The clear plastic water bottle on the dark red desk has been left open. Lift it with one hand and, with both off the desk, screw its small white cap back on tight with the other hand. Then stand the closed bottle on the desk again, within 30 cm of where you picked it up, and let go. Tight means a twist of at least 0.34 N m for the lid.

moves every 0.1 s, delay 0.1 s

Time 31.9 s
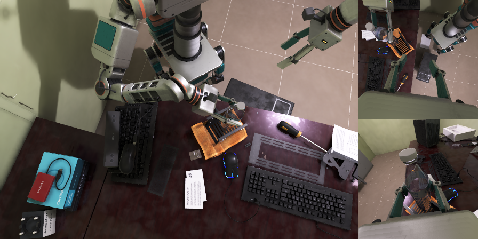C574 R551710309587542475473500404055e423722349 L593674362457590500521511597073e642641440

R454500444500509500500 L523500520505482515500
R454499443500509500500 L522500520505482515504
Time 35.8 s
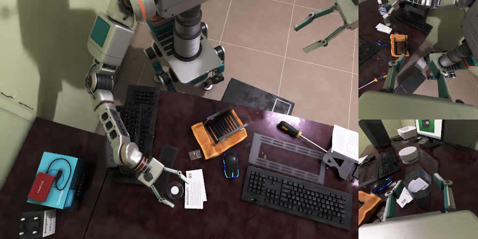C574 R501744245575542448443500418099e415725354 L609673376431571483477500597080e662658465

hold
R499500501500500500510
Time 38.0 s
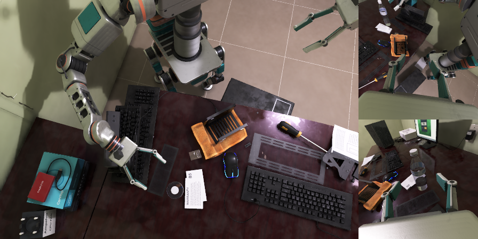C574 R476732262575542448443500418109e388715370 L609673376431571483477500597080e662658465

hold
hold
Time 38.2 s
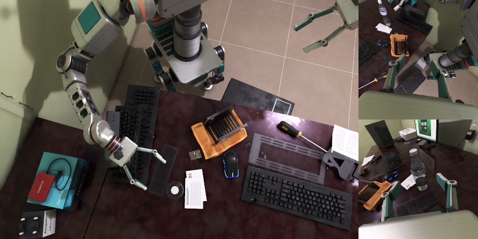C574 R476732262575542448443500418109e388715370 L609673376431571483477500597080e662658465

done
